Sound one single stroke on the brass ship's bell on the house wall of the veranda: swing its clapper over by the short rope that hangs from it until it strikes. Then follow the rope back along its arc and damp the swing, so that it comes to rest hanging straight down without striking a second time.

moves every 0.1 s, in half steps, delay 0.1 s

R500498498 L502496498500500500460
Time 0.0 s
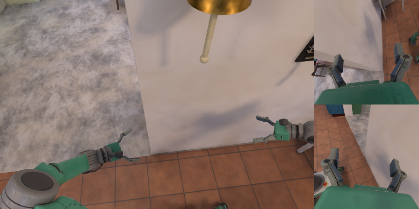C556 R608707352417546532540509591116e708623307 L468707334578541546530540413116e426612264

L510480502500498498460
L521458507499498494460
R503496496 L532430515498496488500
L543410521496494485460
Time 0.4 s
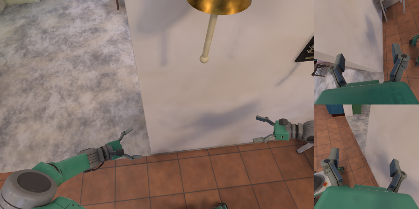C556 R608707352417546532540509591116e708623308 L471699336579538548534537414086e426608262

L549400524497494483478
L549398526497494483500
L549398526497494481500
L549398526497494481500
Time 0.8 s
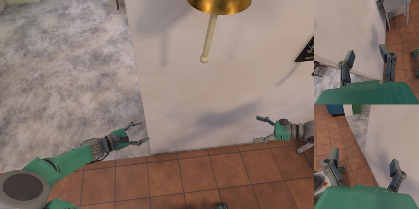C556 R608707352417546532540509591116e708622307 L481678342581530550542530414064e429598259

L549398524497494481500e519460497
L549398524497494481500
L549398524497494481500
L547398523497492481500
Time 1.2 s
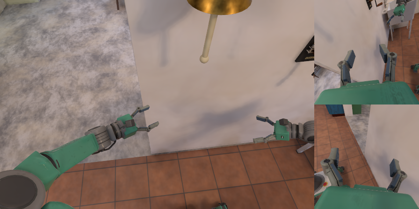C556 R608707352417546532540509591116e708622307 L491658347582520553550521416064e432589257

L547398525497492483500
L547398523497494483500
L549398524499494482500e522470501
L547400523499494482500
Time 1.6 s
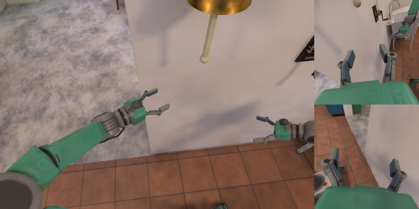C556 R608707352417546532540509591116e708622307 L501637353581511557556512418064e436582255

L547400525497492481500
L547398525497492481500
L547398523497494483500
L545398523498496488500
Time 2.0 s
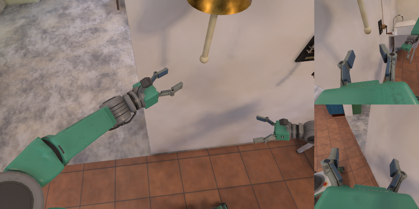C556 R608707352417546532540509591116e708622307 L511616359579503561561503421064e441576254

L541408521499496492500e537464508
L536426516e537468508
L523452508
L508478501
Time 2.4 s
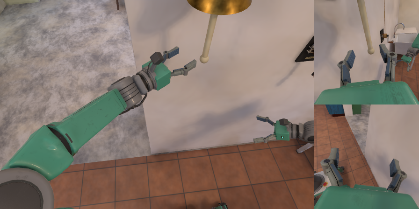C556 R609707352417546532540509591116e708623307 L519601363578501562562500422064e447570255

hold
hold
hold
hold
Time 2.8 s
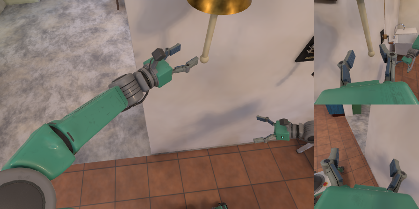C556 R609707352417546532540509591116e708622307 L518600363578500562562500422064e447570255

hold
L499496494
hold
hold
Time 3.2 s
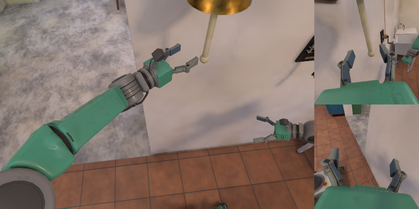C556 R609707352417546532540509591116e708622307 L518600363578500562562500422064e447570254

hold
L529496519
L561496540
L581500555500502500500
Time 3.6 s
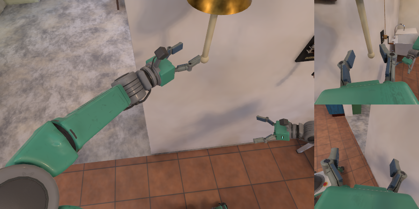C556 R608707352417546532540509591116e708622307 L524600367578500562562500422064e451569260

L581500555
L564498542e552502559
L544496527
L521494511
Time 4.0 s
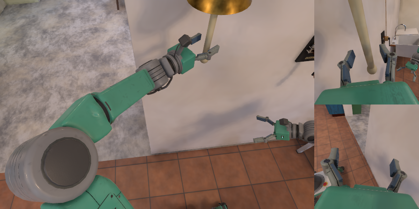C556 R609707352417546532540509591116e708622307 L538600377579500561561500421064e461569271

hold
hold
L495498495
L497498495500500500460
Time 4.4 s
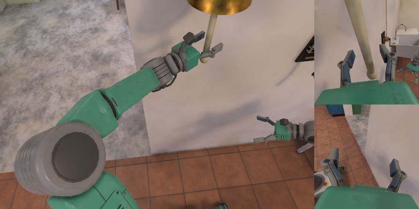C556 R609707352417546532540509591116e708622307 L539600377579500561561500421064e461570272

L499498496500500500460
L498496498500500500460
hold
L499498496500500500460
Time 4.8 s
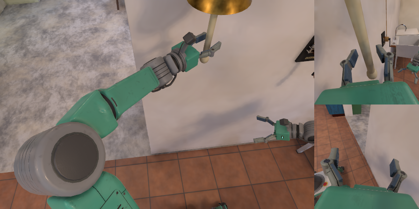C556 R609707352417546532540509591116e708622307 L539600378579500561561500421025e462569272

L497498495500500500475
hold
hold
hold
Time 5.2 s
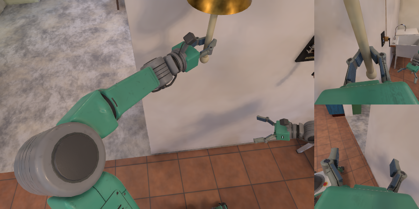C556 R609707352417546532540509591116e708622307 L539600377579500561561500421009e461569272

hold
L497496495
L497496479492498499500
L500496458482498497500
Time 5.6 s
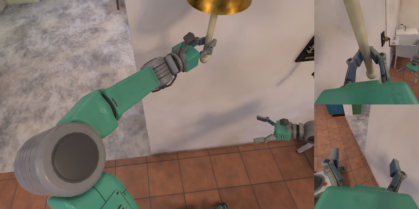C556 R609707352417546532540509591116e708622307 L539600376579501561561498421009e461569271

L502492436472498496500
L504486420466498495500
L505480418464500494500e512454433
L506476424466500495500e525452433
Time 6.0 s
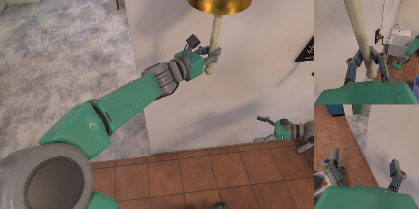C556 R609707352417546532540509591116e708622307 L541598361579514560561478424009e461561258

L504472432470500495500
L503470440474500496500
L502472450478500497500
L500472458482500497500
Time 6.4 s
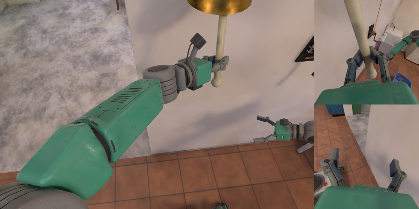C556 R609707352417546532540509591116e708622308 L542594349579524556561462430009e468552244

L500480474490500498500
hold
hold
L499482480
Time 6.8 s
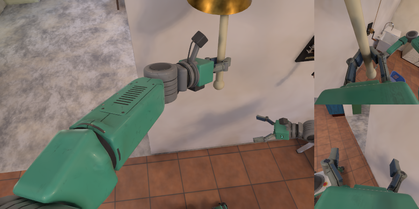C556 R609707353417546531540509591116e708622307 L542594348579526555561460432009e469551242

L498484484
L498492500507500497500e477518529
L495502521518500499500e444544558
L490512551530500501500
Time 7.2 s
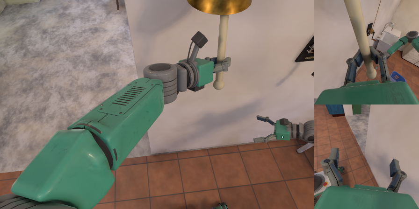C556 R609706352417546532540509591116e708622307 L542594349579523556561463430009e464554246

L488518575538500504500
L487516581538500504500
L486508575536498504500
L488502563530498503500
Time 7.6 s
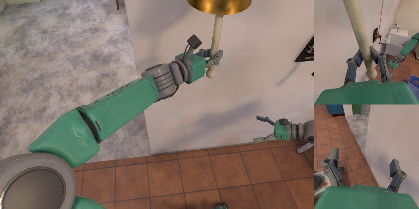C556 R609707352417546532540509591116e708622307 L540599366579510560561485422009e454569263

L490498553526498502500
L492496541520498501500
L491494529514500500500
L494492515508500499500
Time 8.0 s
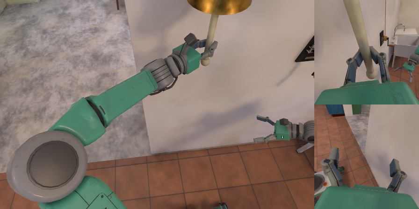C556 R609707352417546532540509591116e708622307 L539600376579502561561499421009e454576272

L495492507504500499500
L496492501502500498500
hold
hold
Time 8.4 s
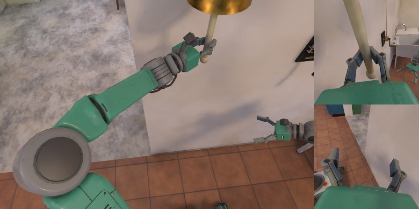C556 R609707352417546532540509591116e708622307 L539600377579501561561500421009e454576273

L498494498500500500500
hold
hold
hold
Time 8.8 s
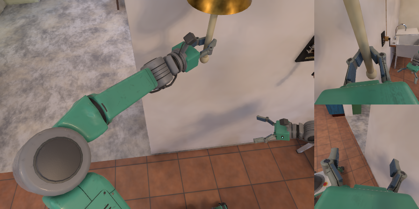C556 R609707352417546532540509591116e708622307 L539600377579501561561500421009e454576273

L498498498500500500540
L498498498500500500540
L498498498500500500540
L498498498500500500540
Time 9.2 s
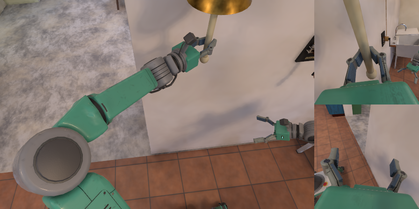C556 R609707352417546532540509591116e708622307 L539600377579500562562500421025e454576273

L499502496500500500540
L499500496500500500536
hold
hold
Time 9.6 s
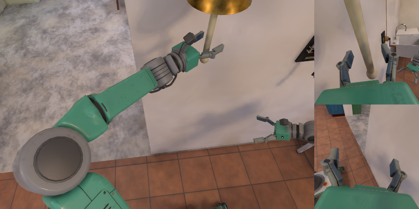C556 R609707352417546532540509591116e708622307 L539600377579501561561500421085e454576273

L497498495
L479498481
L453496462
L432498443
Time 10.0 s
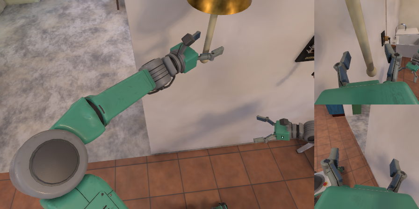C556 R609707352417546532540509591116e708622307 L535600374579501562562500421085e450576269

L424500431
L421506425500500498500
L423510425
L427518422
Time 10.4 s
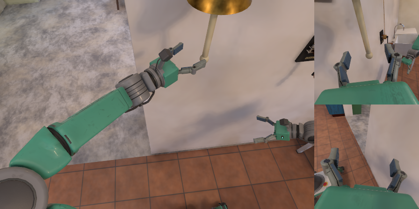C556 R609707352417546532540509591116e708622307 L519602360578500562562500422085e437579253

L433520421
L446522429
L461520441e478514446
L479512464e490504470
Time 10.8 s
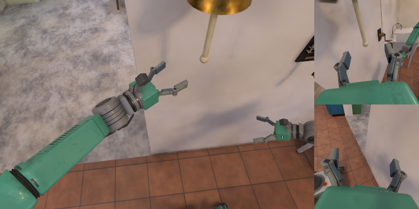C556 R608707352417546532540509591116e708622307 L507607345579499562562500421085e428585238

hold
hold
L504500499
L503498496
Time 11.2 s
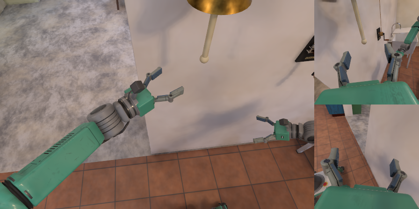C556 R608707352417546532540509591116e708622308 L506608344579500562562500421085e428585236

hold
hold
hold
hold
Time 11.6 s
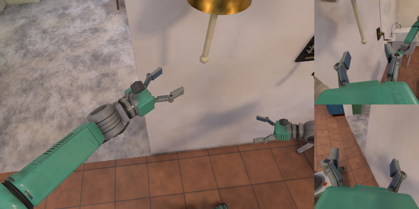C556 R608707352417546532540509591116e708622308 L506608344579500562562500421085e428585236

hold
hold
hold
hold
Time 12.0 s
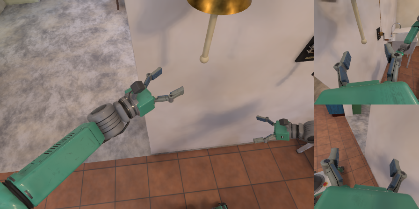C556 R608707352417546532540509591116e708622308 L506608344579500562562500421085e428585236

hold
hold
hold
hold
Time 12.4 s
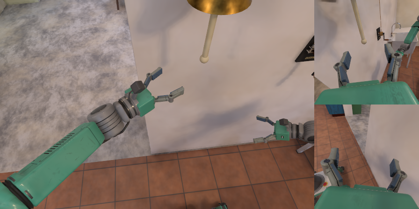C556 R608707352417546532540509591116e708622308 L506608344579500562562500421085e428585236

done
